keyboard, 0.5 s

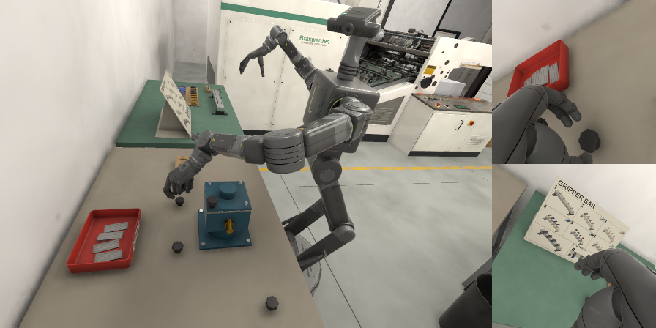R 71 275 1329, 0 100 0, -100 0 2, 96, tips 15 -12 123, 21 106 124, 4 106 125, -13 107 122, -28 104 102. L -165 579 661, 0 100 0, 86 0 51, 42, tips 16 -18 124, 24 -76 125, 6 -75 125, -10 -40 66, -22 -39 60. Base. Camera 641, 7 54 84, 99 -13 0

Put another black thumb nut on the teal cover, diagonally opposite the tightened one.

L> f16 s1
